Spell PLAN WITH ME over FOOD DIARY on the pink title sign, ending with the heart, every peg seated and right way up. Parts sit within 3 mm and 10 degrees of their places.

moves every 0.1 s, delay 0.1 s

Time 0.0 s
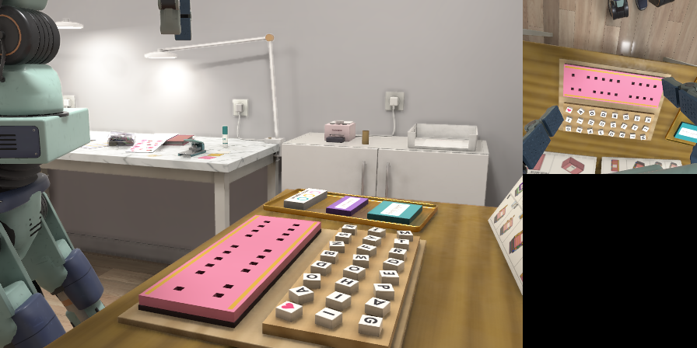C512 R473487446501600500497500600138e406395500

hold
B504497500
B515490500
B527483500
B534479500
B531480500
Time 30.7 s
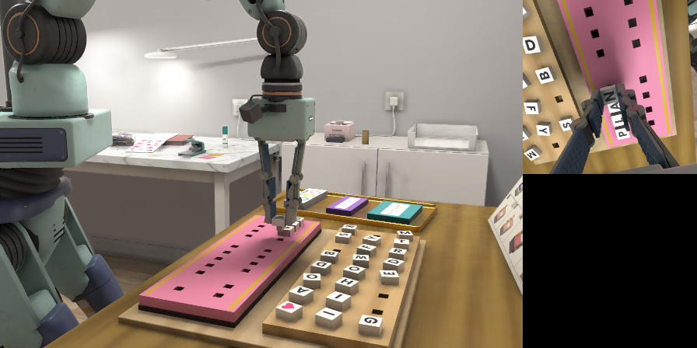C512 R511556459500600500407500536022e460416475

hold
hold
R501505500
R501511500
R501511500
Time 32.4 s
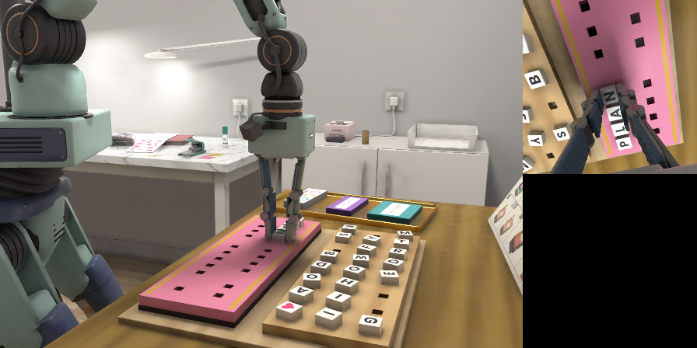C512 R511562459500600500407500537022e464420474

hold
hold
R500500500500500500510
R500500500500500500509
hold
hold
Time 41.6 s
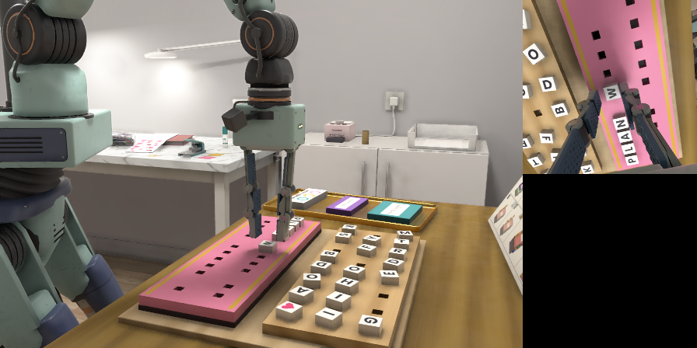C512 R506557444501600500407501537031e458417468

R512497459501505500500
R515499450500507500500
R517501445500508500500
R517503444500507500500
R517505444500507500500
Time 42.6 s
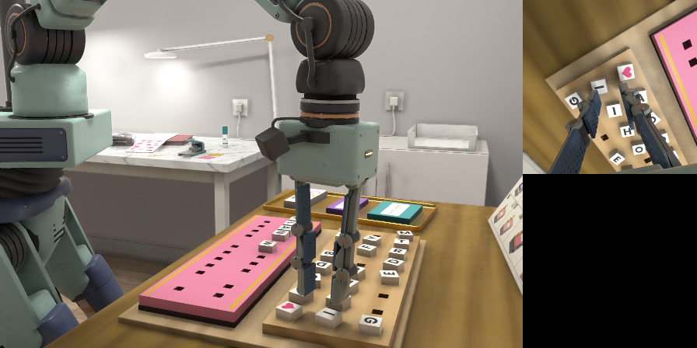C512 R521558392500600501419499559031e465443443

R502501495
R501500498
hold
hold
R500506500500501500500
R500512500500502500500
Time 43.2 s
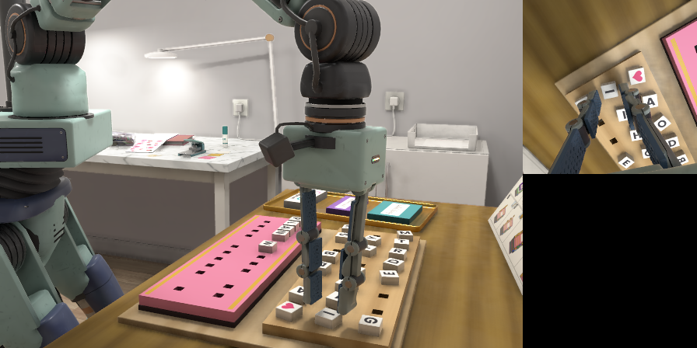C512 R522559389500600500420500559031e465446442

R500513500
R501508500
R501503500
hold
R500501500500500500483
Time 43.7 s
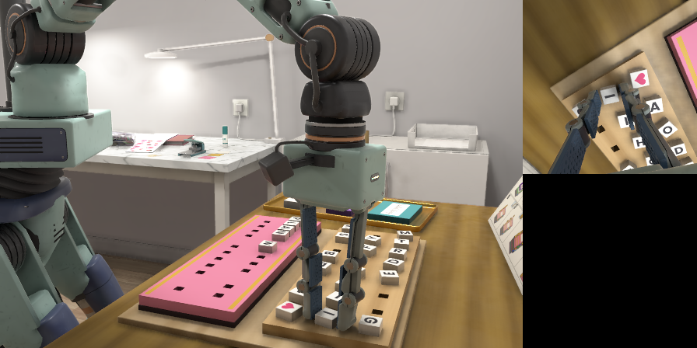C512 R522564389500600500421500561031e466449441

hold
hold
hold
hold
hold
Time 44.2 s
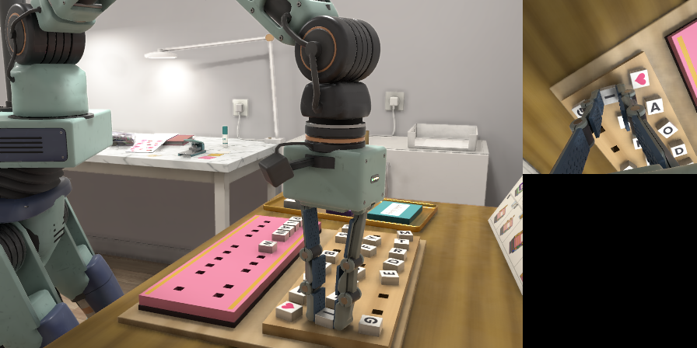C512 R522564389500600500421500561022e466449441

hold
hold
R500496500500495500500
R500492500500491500500
R500488500500493500500
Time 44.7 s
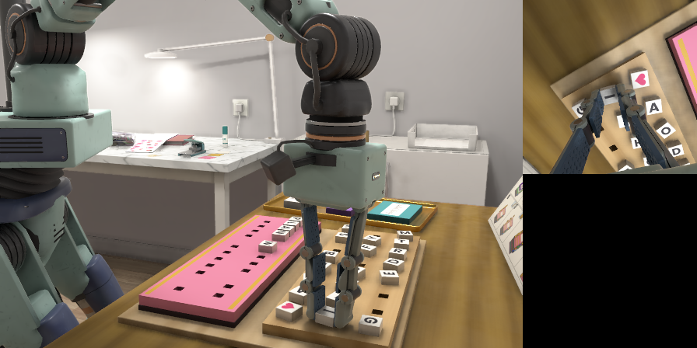C512 R522563389500600500418500557022e466449441

R500485501
R498484505
R495485512500499500500e498482511
R491488524500497500500
R485492537500496501500
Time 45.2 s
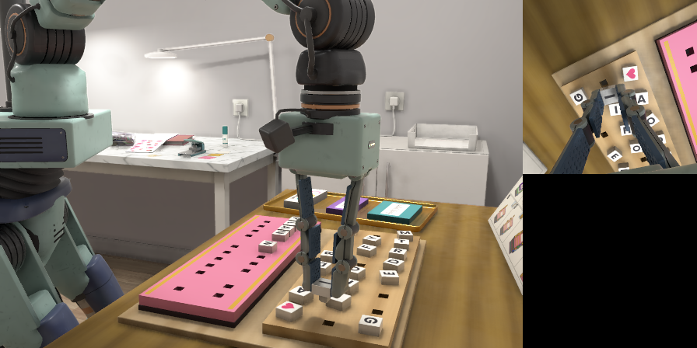C512 R521555393501600500415501552022e464442443

R480497549500495501500
R478500556500494501500
R477502559501493501500
R476503557501493500500
R478504552501494500500
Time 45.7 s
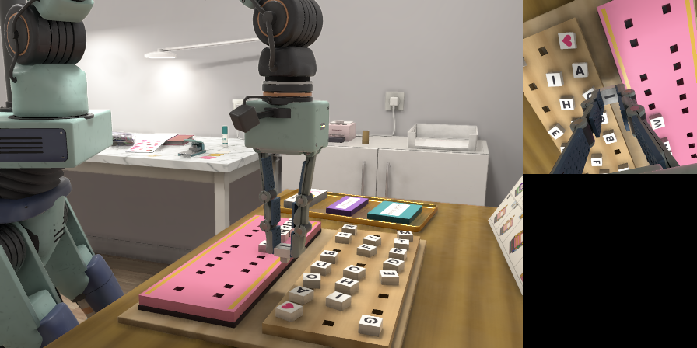C512 R510554421500600499409501542022e459424457

R483503543501496501500
R489503528501497501500
R493502516
hold
hold
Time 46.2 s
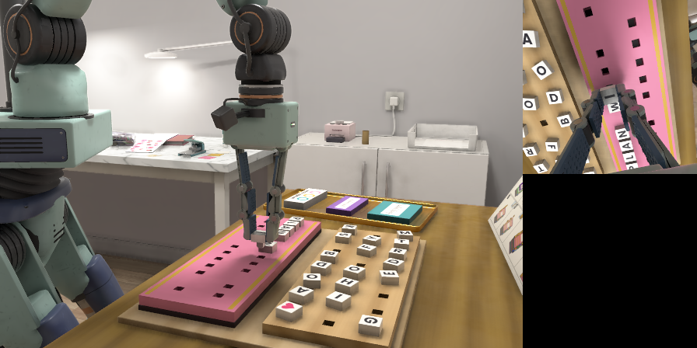C512 R503556438501600500407501537022e455416465

R500500500
hold
R500501500
R501506500
R501510500
R501511500
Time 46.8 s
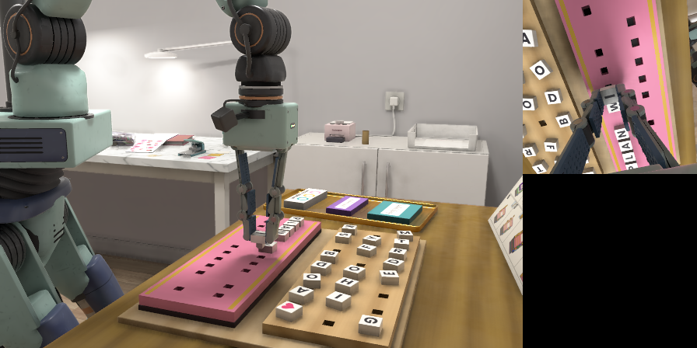C512 R503557438500600500407500537022e456417465

R500509500
R500508500
R500508500
R500510500
R500511500
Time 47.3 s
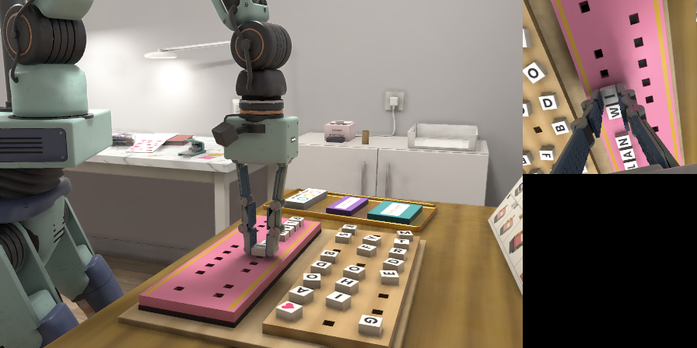C512 R503561438500600500407500537022e458420463

hold
hold
R500504500
R500500500
hold
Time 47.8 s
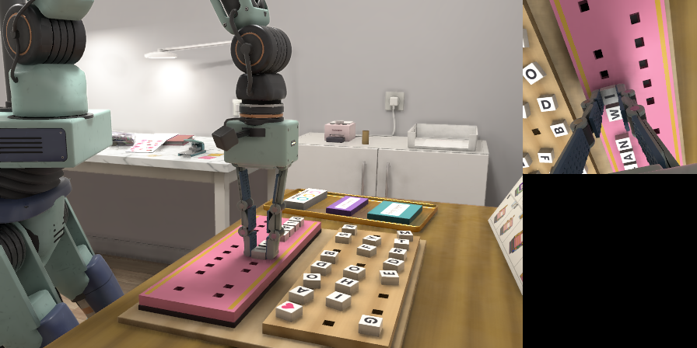C512 R503562438500600500407500537022e459420463

hold
hold
R500500500500500500510
R500500500500500500509
hold
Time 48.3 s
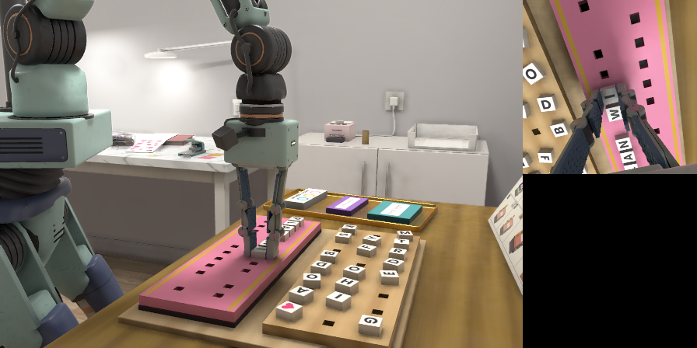C512 R503562438500600500407500537025e459420463

hold
hold
hold
R500494500
R501488500
R502486501500501500500
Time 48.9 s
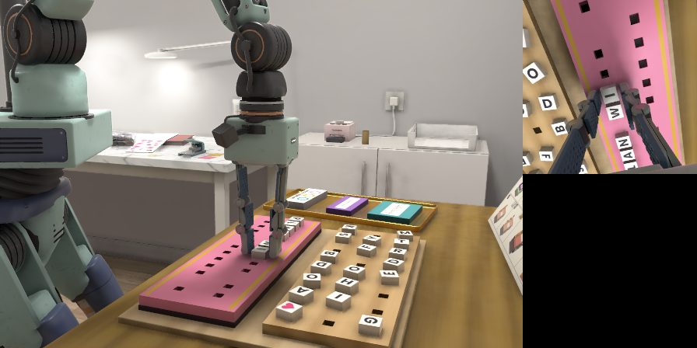C512 R503561438501600500407501537031e458420463

R506488502500505501500
R517491504500513500500
R529495507500522500500
R541498511500531501500
R551499513500539500500
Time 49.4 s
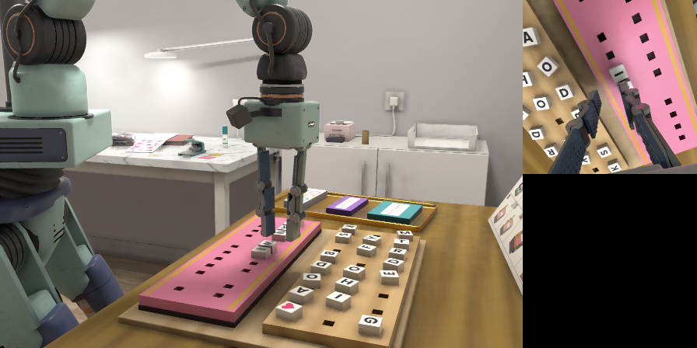C512 R513555441500600500420500560031e460419468

R555501514499542500500
R557502514499543500500e534530526
R556505514500543500500e533534524
R554506514500542499500e530537519
R549506512499538499500
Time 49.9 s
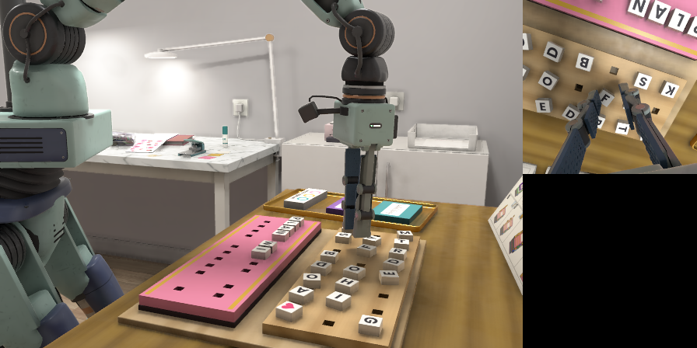C512 R543557448499600501487499599031e478434480

R541505510499531499500
R528504506499521499500
R515503503500512499500
R506501501
hold
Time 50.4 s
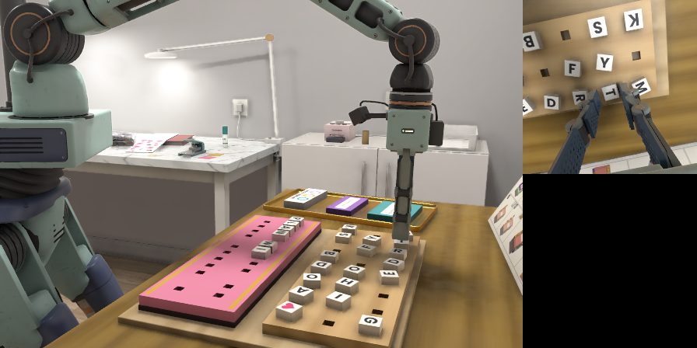C512 R559559453499600500530500596031e488450485

R500500499500500499500
hold
R500501500
R501506500
R501511500
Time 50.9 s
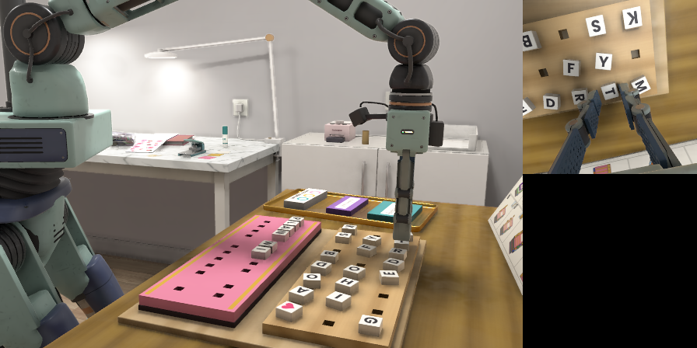C512 R559559453500600500530500595031e487450485

R501512500
R500509500
hold
hold
R500500500500500500483
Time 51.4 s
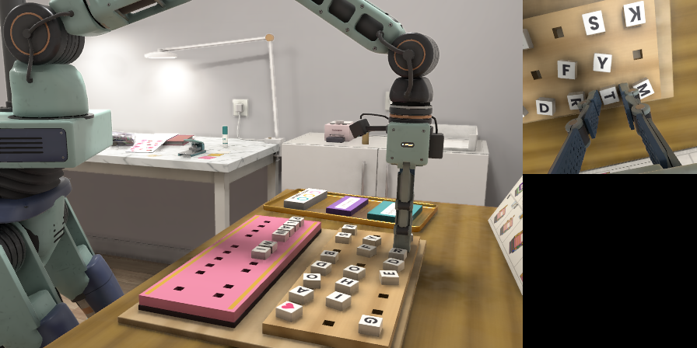C512 R560564453500600500530500595031e489453484

hold
hold
hold
hold
hold
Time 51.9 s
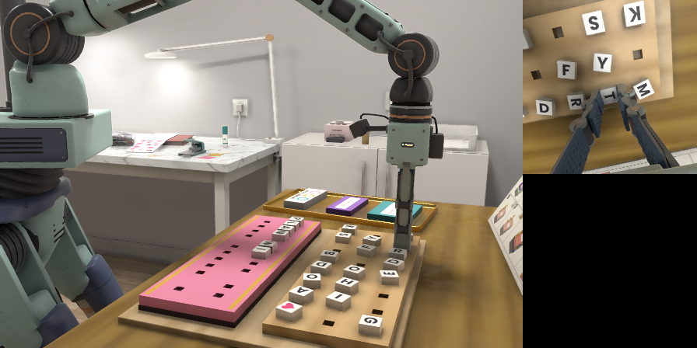C512 R560564453500600500530500595022e489453484

hold
hold
R500497500500502500500
R500492500500503500500
R500487500
R499485500500501500500
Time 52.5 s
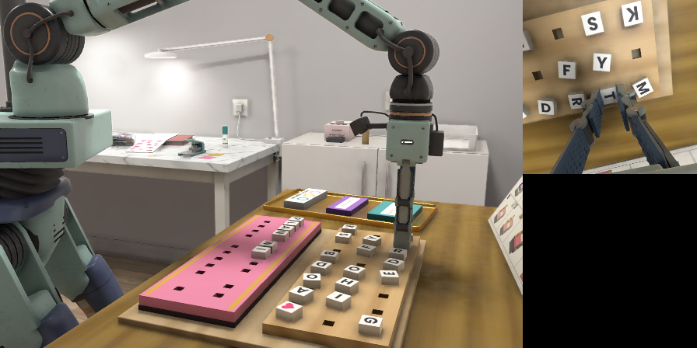C512 R560562453500600500532500595022e488452484

R495484498500504500500
R489485496500508500500
R477489492500517501500
R465493487500527501500
R454496484500536500500
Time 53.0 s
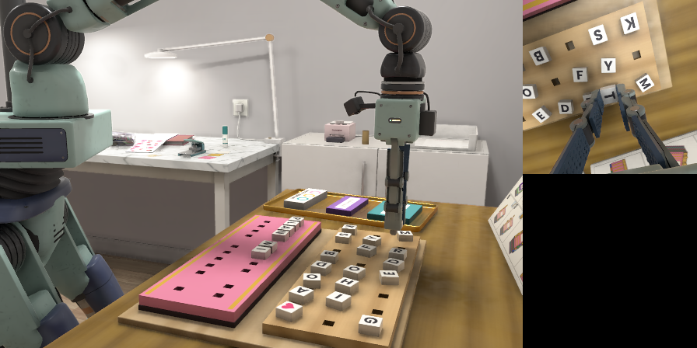C512 R556555451501600500541500591022e485443486

R447498481500541501500
R443500480500544501500
R443502479500545501500
R444502480500544501500e489485505
R444503481500543501500e491488504
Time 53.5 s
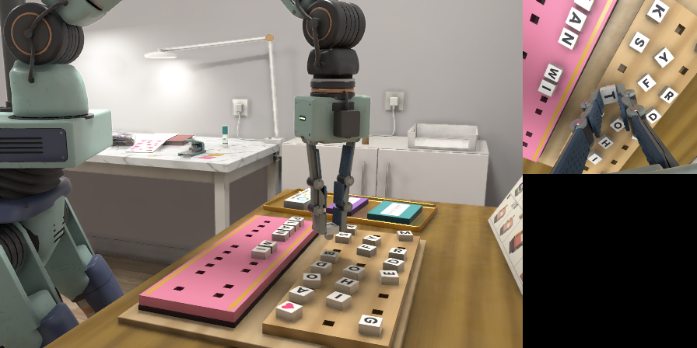C512 R526554440501600500595499531022e475429487

R451503483500538501500e492491500
R460503485500532501500e495494497
R473503490500522501500e497497498
R485502495499511501500e499499499
R494501498499504501500
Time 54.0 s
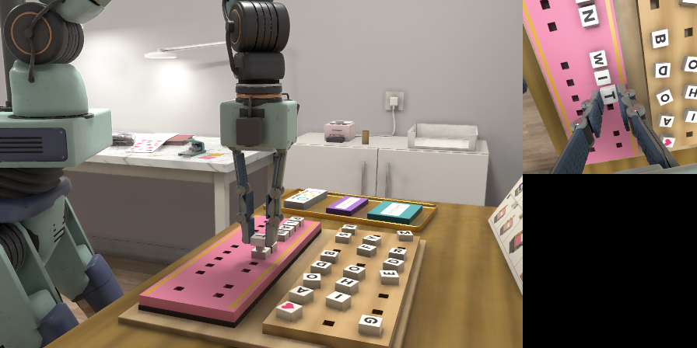C512 R502555432501600500594499467022e471424487

R499500500500501501500
hold
hold
R500506499
R500511498
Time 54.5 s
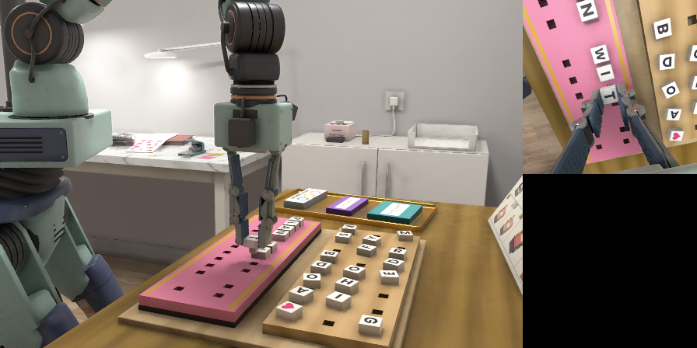C512 R500556432500600500593500463022e471424487

R501511498
R500508499
R500508500
R500508500
R500509500
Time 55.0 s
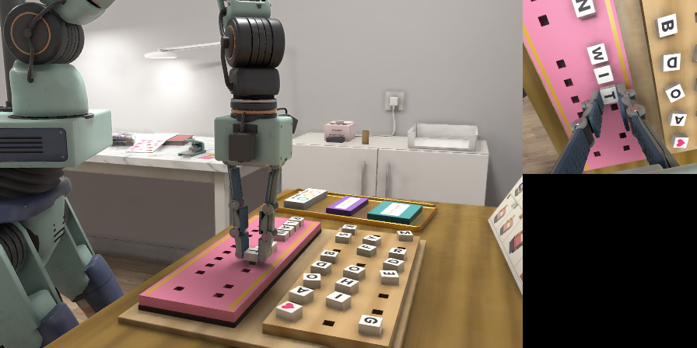C512 R500561431500600500593500463022e474427485

R500511500
hold
hold
R500504500
R500500500
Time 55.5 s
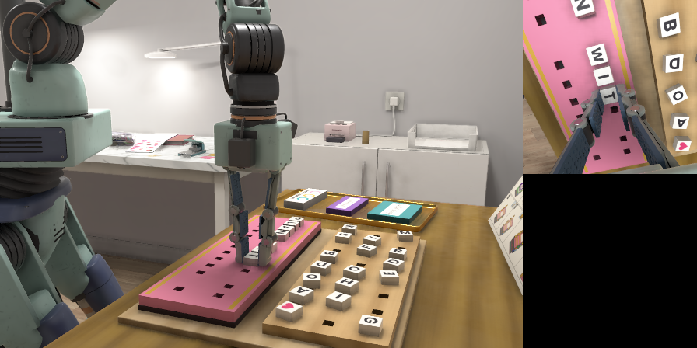C512 R500562431500600500593500463022e474428484

hold
hold
hold
R500500500500499500510
R500500500500499500509
R500500500500500500500
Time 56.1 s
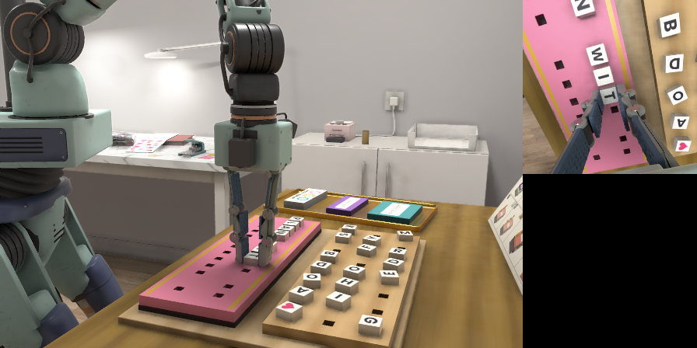C512 R500562431500600500593500464022e474427484

hold
hold
hold
hold
hold
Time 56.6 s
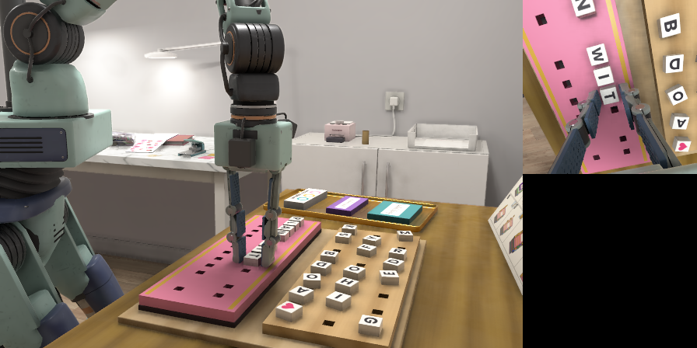C512 R500562431500600500593500464031e474427484

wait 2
R500494500
R501489500
R502487499500498500500
R504489498500495500500
R512491493500486500500
